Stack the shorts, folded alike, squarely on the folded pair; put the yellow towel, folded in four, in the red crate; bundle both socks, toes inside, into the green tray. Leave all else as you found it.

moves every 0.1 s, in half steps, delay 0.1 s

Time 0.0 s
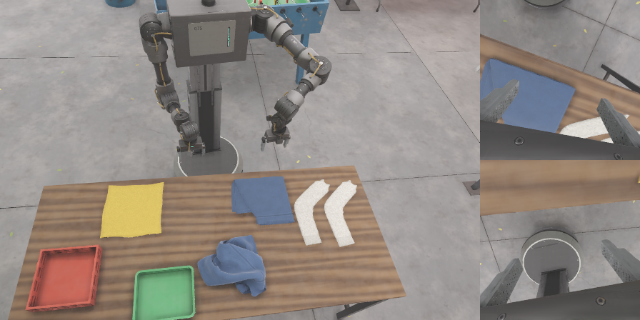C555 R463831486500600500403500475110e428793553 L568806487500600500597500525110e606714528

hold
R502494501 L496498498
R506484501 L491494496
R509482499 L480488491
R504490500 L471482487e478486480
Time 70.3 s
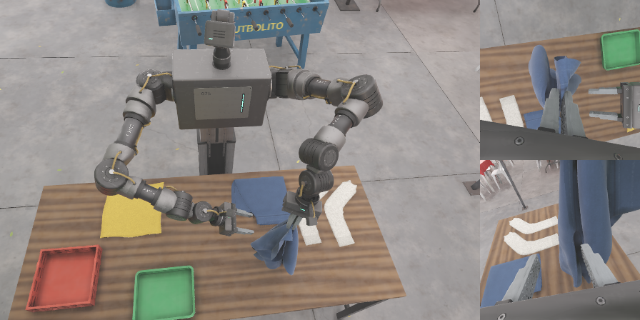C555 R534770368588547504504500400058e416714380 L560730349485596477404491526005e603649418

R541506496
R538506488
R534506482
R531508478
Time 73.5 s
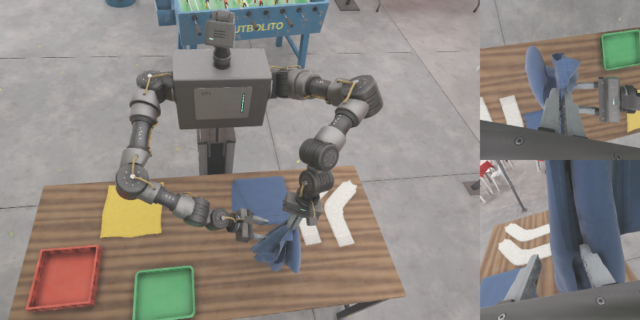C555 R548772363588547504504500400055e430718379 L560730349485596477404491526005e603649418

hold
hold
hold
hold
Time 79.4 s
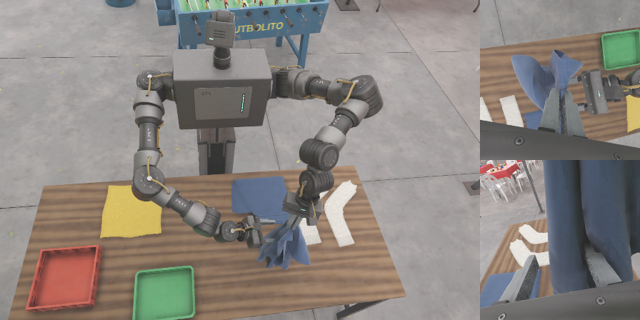C555 R557773362589541519521500402063e442721380 L560730349485596477404491526005e603649418

hold
hold
hold
hold
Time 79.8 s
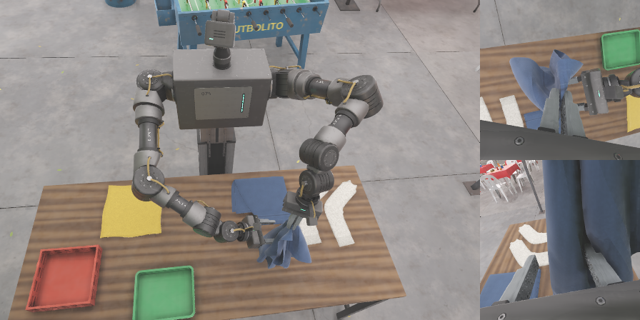C555 R557773362589541519521500402063e442721380 L560730349485596477404491526005e603649418

hold
R493500501500500500503e494490498
R482500501499502502506e484488496
R467500501498504504500 L499496502
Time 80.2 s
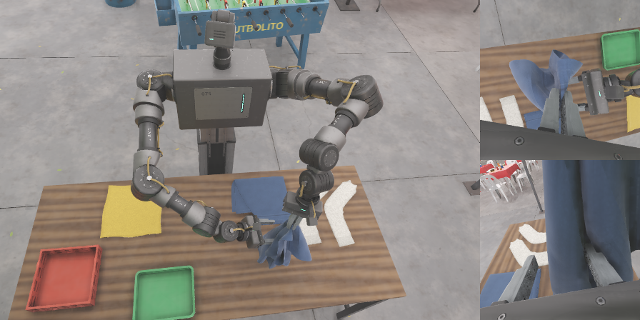C555 R556773362589541519521500402069e442720380 L560731349485596477404491526005e603649418

R455500503500504504503
R447502501499506506500
R445502501499506506504
R445502501499506506500
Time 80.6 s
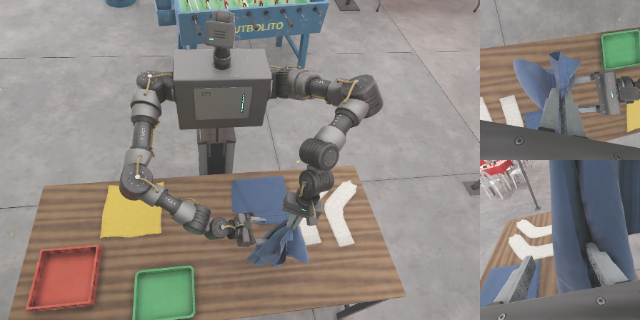C555 R547773362588544515517500401076e433718379 L560730349485596477404491526005e603649419

R447502501499506506503
R446502503498506506500
R447504501499506506505e455484505
R452516501499506508500e466484503
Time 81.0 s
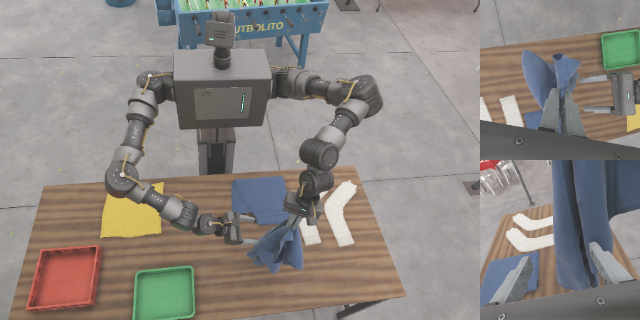C555 R535774363587548511512500401084e422716379 L560730349485596477404491526005e603649419

R459528500499506508505e474496504
R465540500501506509500
R468544499501506509504
R468546499498506510500
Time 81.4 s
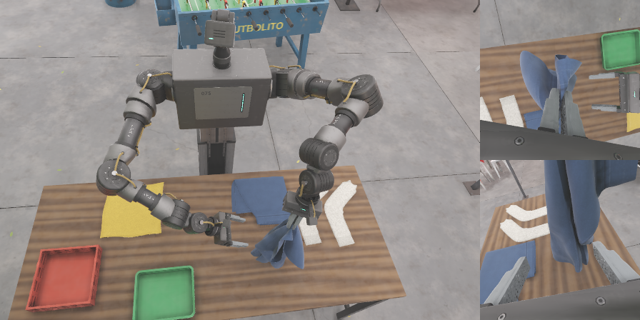C555 R527780362584553507508500400093e416715380 L560730349485596477404491526005e603649418

R469544502498506510505
R467544501501508509500
R470544500501508509500
R475548498
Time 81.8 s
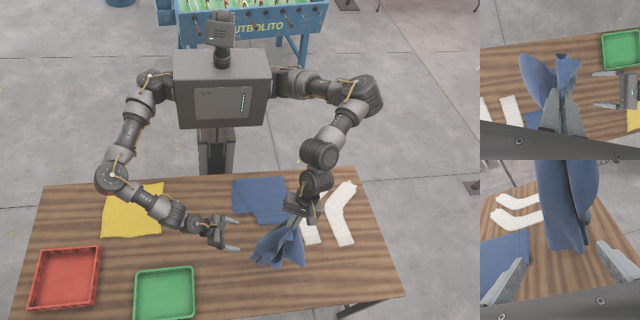C555 R520790362581559502503500400098e412718382 L560730349485596477404491526005e603649418

R485550500500502504500
R493552501e509524504
R499550502499502502503e514528504
R499552502e513532505
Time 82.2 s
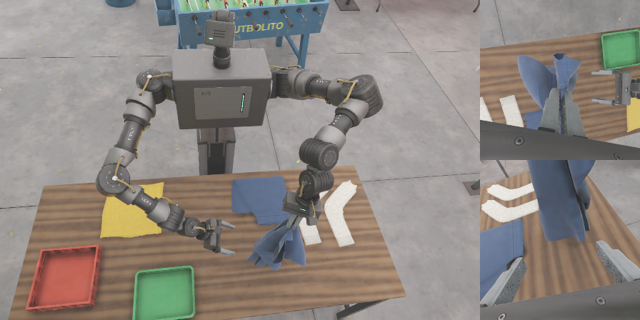C555 R517801362579561501501500400098e412723383 L560730349485596477404491526005e603649418

R500546500e513532505
R499534502e511524505
R499522502e507514503
R498510499
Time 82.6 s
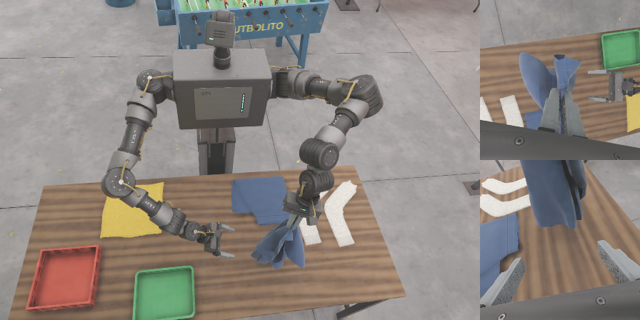C555 R517809362579562500501500400101e415729384 L560730349485596477404491526005e603649419

hold
R500500500
hold
hold
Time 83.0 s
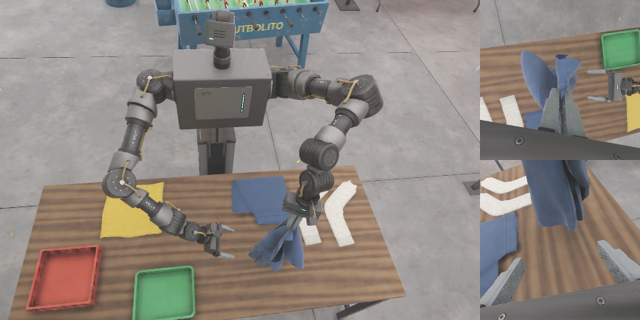C555 R517811362579562500500500400101e416730384 L560730349485596477404491526005e603649418

hold
hold
hold
hold
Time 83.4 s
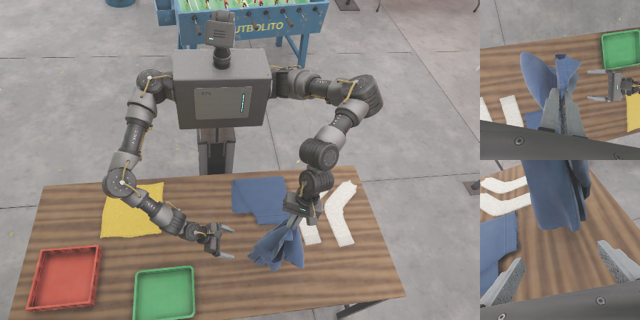C555 R517811362579562500500500400101e416730384 L560730349485596477404491526005e603649418

hold
hold
hold
hold
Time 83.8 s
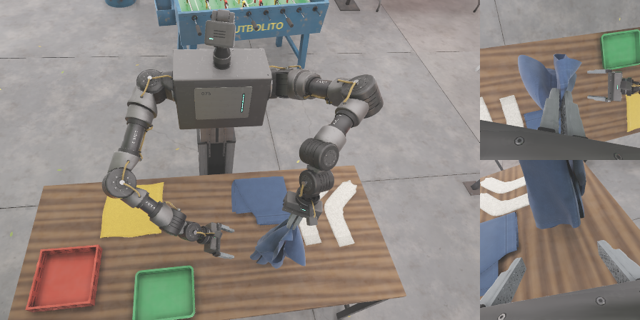C555 R517811362579562500500500400101e416730384 L560730349485596477404491526005e603649418

hold
hold
hold
hold
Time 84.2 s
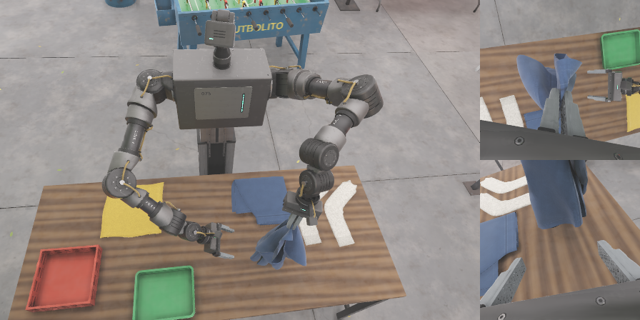C555 R517810362579562500500500400101e416730384 L560730349485596477404491526005e603649418

hold
hold
hold
hold
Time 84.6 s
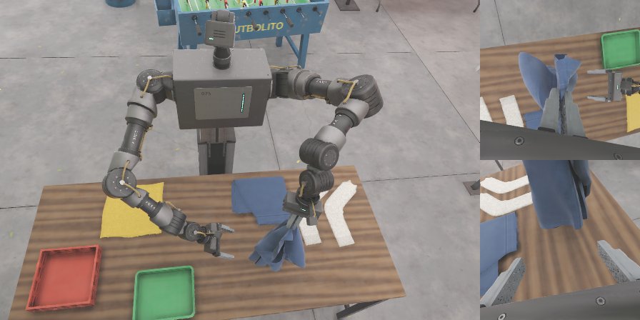C555 R517811362579562500500500400101e416730384 L560730349485596477404491526005e603649418

hold
hold
hold
hold
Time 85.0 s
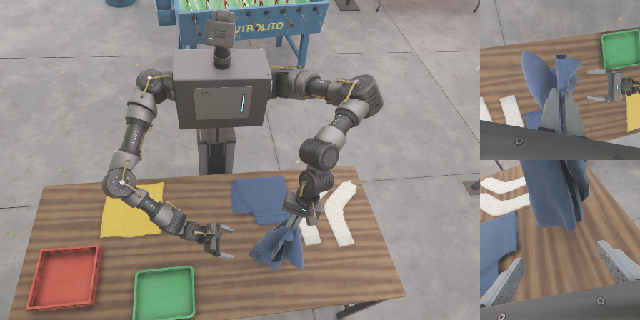C555 R517811362579562500500500400101e416730384 L560730349485596477404491526005e603649418

hold
hold
hold
hold
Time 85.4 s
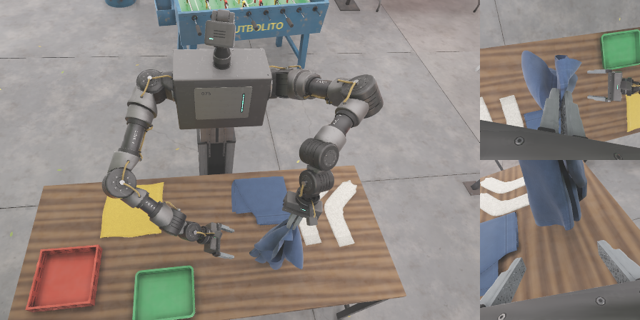C555 R517811362579562500500500400101e416730384 L560730349485596477404491526005e603649418

hold
hold
hold
hold
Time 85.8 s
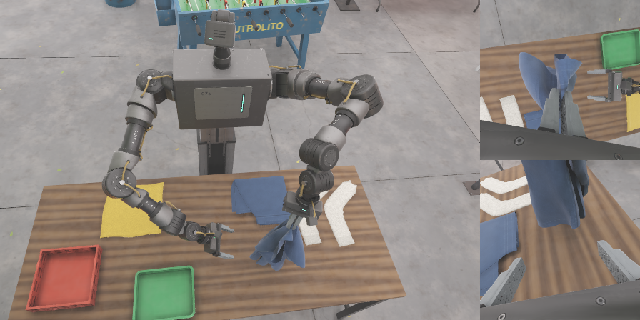C555 R517811362579562500500500400101e416730384 L560730349485596477404491526005e603649418

hold
hold
hold
hold
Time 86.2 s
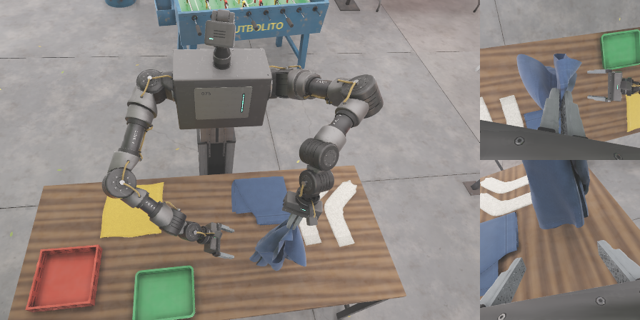C555 R517811362579562500500500400101e416730384 L560730349485596477404491526005e603649418

hold
hold
hold
hold
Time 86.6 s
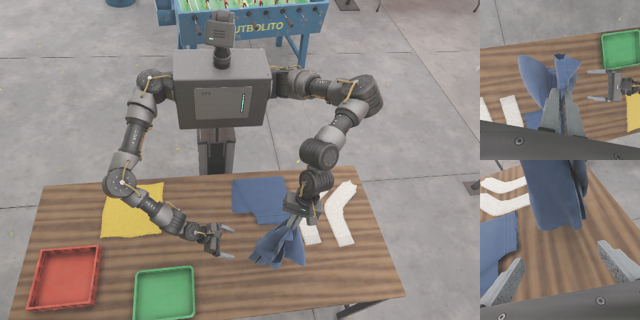C555 R517811362579562500500500400101e416730384 L560730349485596477404491526005e603649418

hold
hold
hold
hold
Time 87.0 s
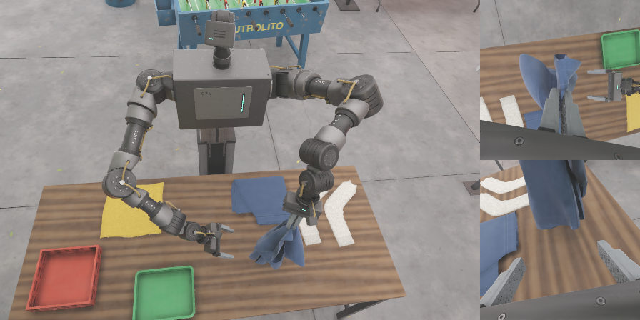C555 R517811362579562500500500400101e416730384 L560730349485596477404491526005e603649418

hold
L499498502500502500500
R502500501500498500497 L499498502500504500500
R504500502 L499498502500508500500
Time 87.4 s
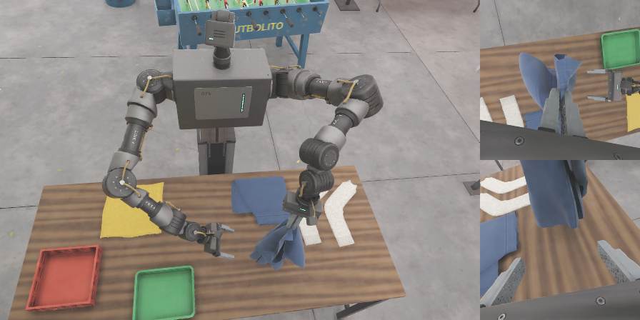C555 R517811362579562500501500400101e416730384 L560730349485596477404491527005e603649418

R504500500501498498500 L500498500500512500500
R506502501 L502498501500514500500
R506502502 L499498502500514500500
R506502502498498499500 L499498502500514500500
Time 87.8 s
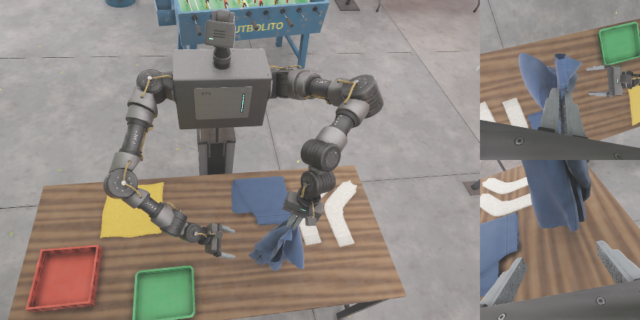C555 R518811362579561502502500400098e417731384 L560730349483596478406491534005e603649419

R506502502 L499498502500514500500
R506502502501498498497 L499498502500514500500
R504502500501498498500 L500498500500514500500
R504502500 L500498500500512500500
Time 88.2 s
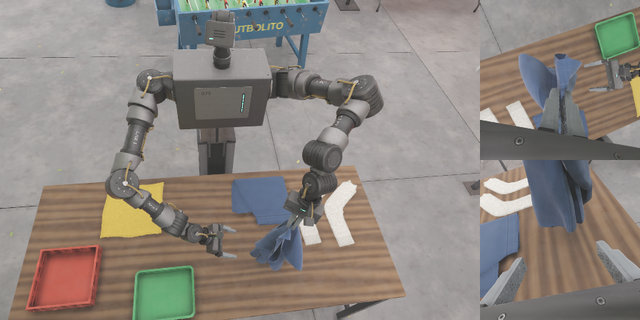C555 R520811362580560503503500400095e418732384 L560730349481596480411491544005e603650419

R506502502500498500500 L499498502500512500500e504508495
R506502502 L499498502500514500500
R506502501500498500500 L501498503500514500500
R506502501 L499498502502514501500
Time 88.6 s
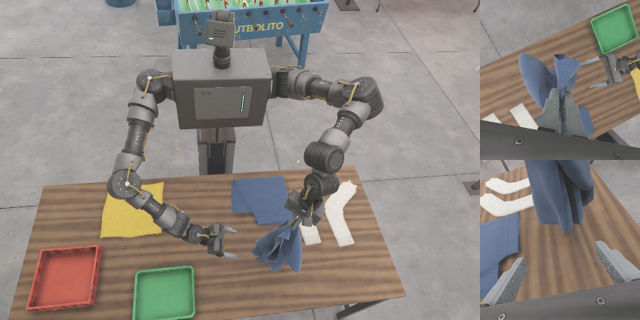C555 R521812362580560504504500400095e419732384 L560730349479596482415491553005e604651418

R504500500499498497497 L500498500500514500500
R504500502 L500498500500514500500
R504502502501498498500 L499498502500514500500
R506502501500498500500 L499498502500514500500e500506496
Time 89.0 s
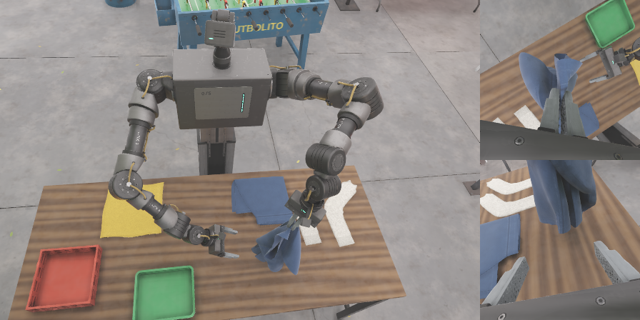C555 R522812362580559504506500400092e420733384 L560730349477596484421491561005e604651418

R506502501500498500500 L499498502500512500500
R506500501 L502498501500512500500
R506502502500498500500 L500498500500512500500
L499498502500510500500
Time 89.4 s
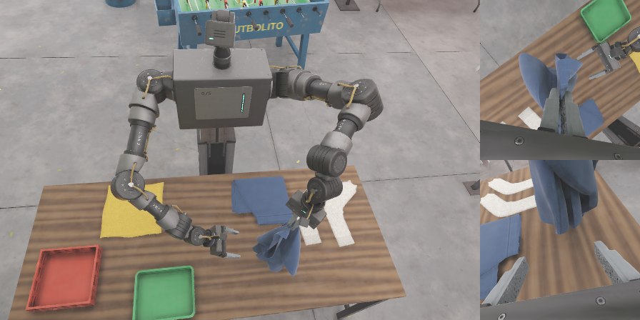C555 R523813362580559506507500400092e422733384 L560730349476596487427491568005e604652417

L498498504500506500500
L499496502
R502498501
hold
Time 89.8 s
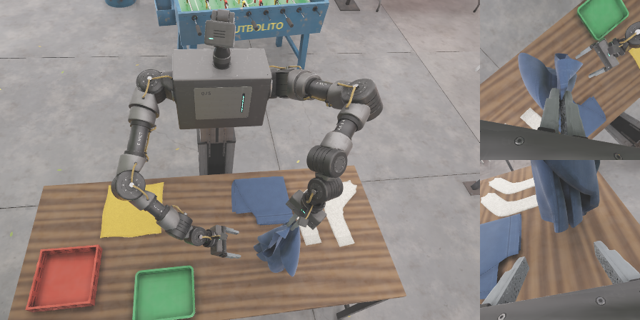C555 R523813362580559506508500400092e422733384 L560730349475596487430491571005e603652417

hold
L500498500501502498500
hold
L499498502500500500500
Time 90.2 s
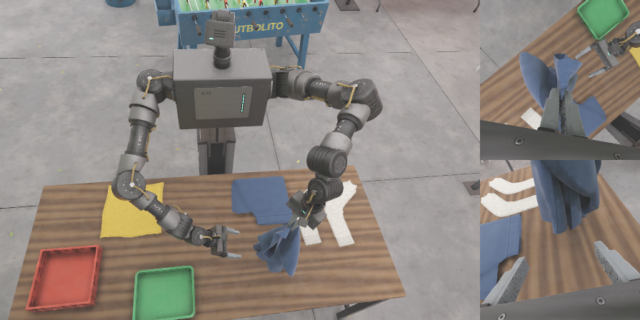C555 R524813362580559506508500400092e423733384 L560730349475596488430491571005e603651417

hold
hold
hold
hold
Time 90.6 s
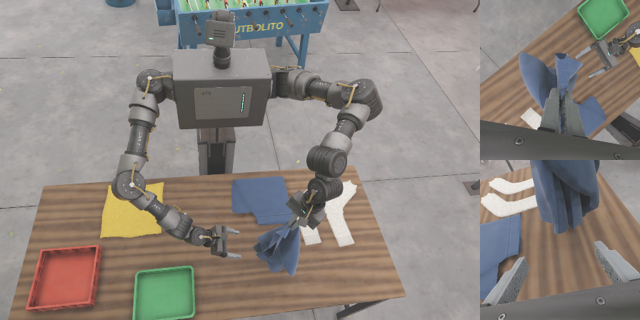C555 R524813362580559506508500400092e423733384 L560730349475596488430491571005e603651417

hold
hold
hold
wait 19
R502502501500500496497
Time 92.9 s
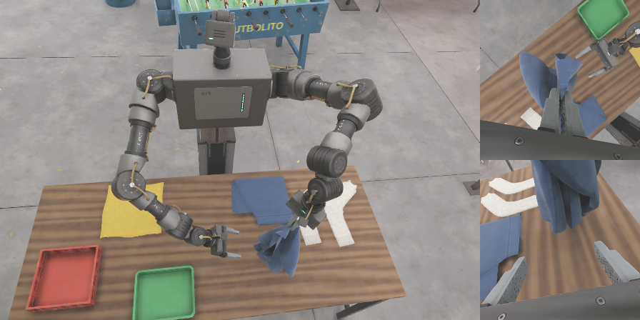C555 R524813362580559506508500400092e423733384 L560730349475596488430491571005e603651417

R506502501501500494500
R513504499501498492500
R519506495500498489500
R523508497501498487500
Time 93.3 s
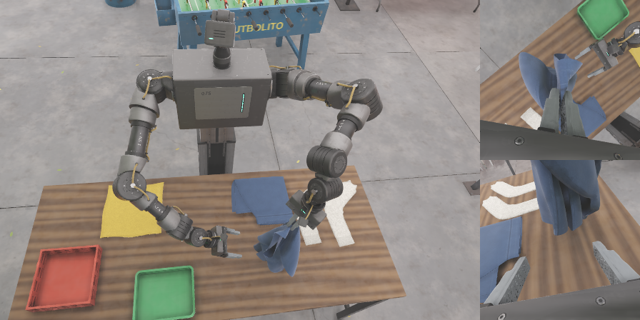C555 R525813362583556507508500400089e423736385 L560730349475596488430491571005e603651417

R523508497502500486496
R525506498500500485500
R522508499500498485500
R523506497502498486500
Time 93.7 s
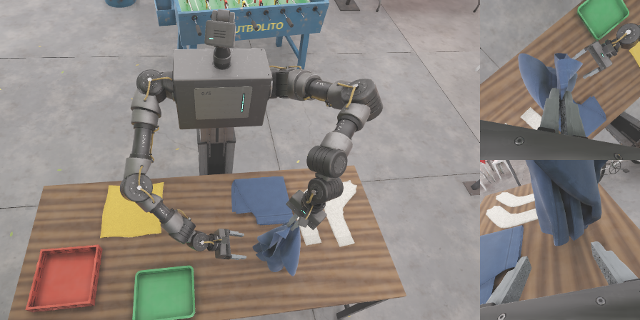C555 R530815361588547508509500400085e427742387 L560730349475596488430491571005e603651417

R523508497502500486496
R523508497502500486500
R522506499500498485500
R524506499501498487500
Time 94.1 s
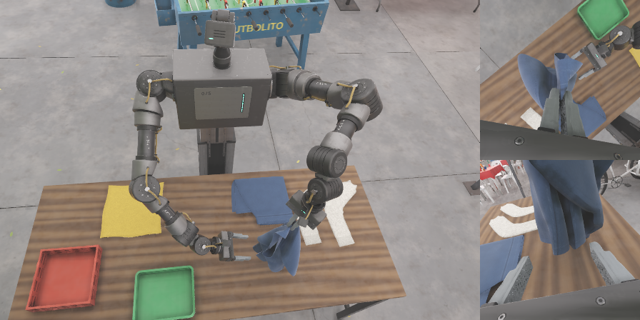C555 R535817361592538510510500401081e433749391 L560730349475596488430491571005e603651417

R529506499500500489500
R535506500
R538506503
R540504504
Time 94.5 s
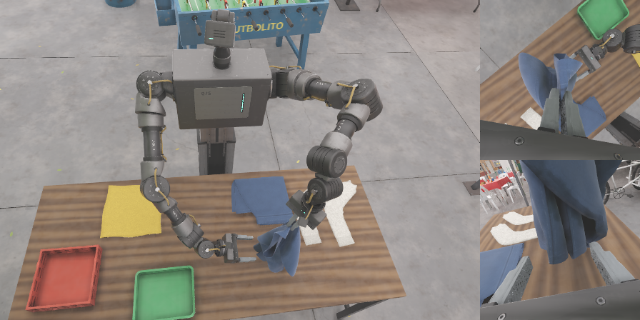C555 R541818361595531511511500401081e442754395 L560730349475596488430491571005e603651417

R537504505
R529504504
R517502501
hold
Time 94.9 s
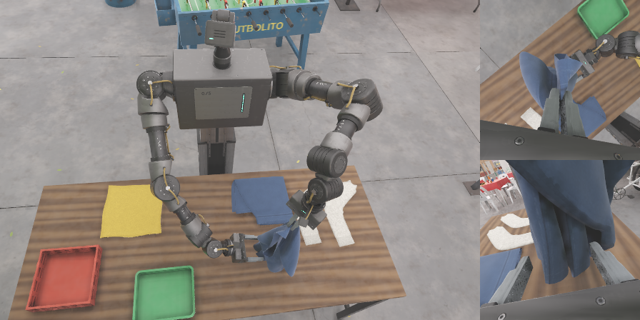C555 R549819361595531511511500401081e450756397 L560730349475596488430491571005e603651417

R502500501
hold
hold
hold
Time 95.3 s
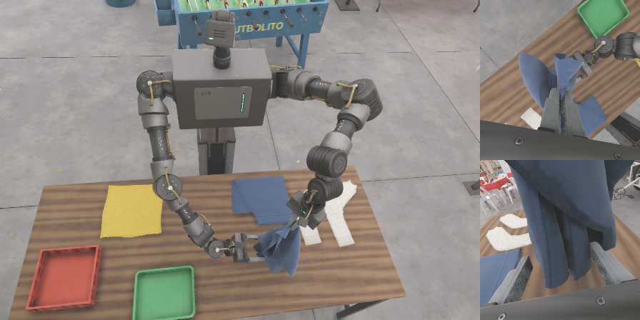C555 R550819361595531510511500401081e451756397 L560730349475596488430491571005e603651417

hold
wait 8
R502498501500498500500
R504500502500494500500
R506500501499490502500
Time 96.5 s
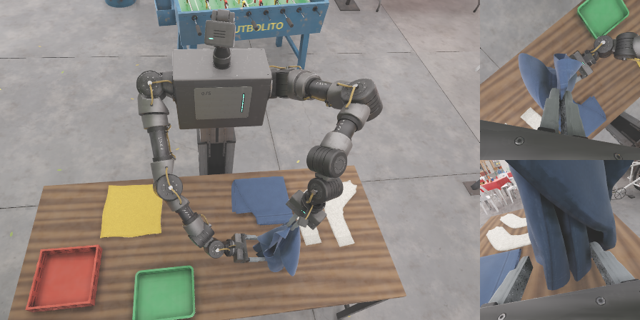C555 R550819361594531511512500401081e452756397 L560730349475596488430491571005e603651417

R508502501500488504500
R513500501500488504500
R510500502498488504500
R507498505499490502500e555502523
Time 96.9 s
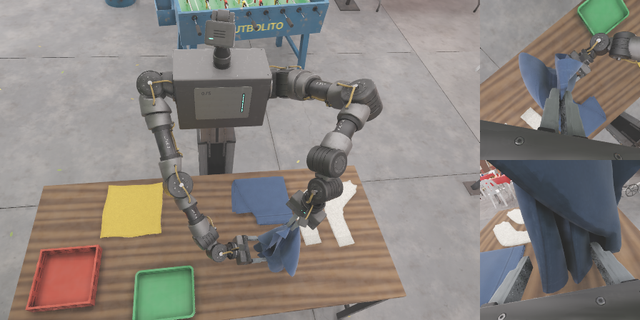C555 R552820361592533519520500402081e461755399 L560730349475596488430491571005e603651417

R505496504499492502500
hold
hold
hold
